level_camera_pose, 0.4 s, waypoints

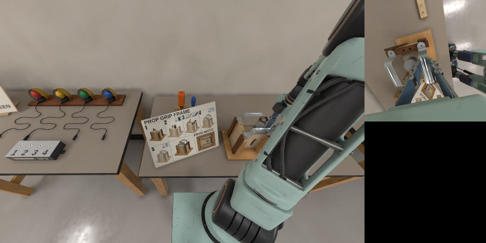R 425 511 380, 1 100 3, 2 3 -100, 25. Base. Head 0 50. Camera 1501, 0 77 64, 100 0 0
R606628345501600503502503400025 B500500500 E500500

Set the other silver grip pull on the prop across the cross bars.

R606629344500600505501505400000
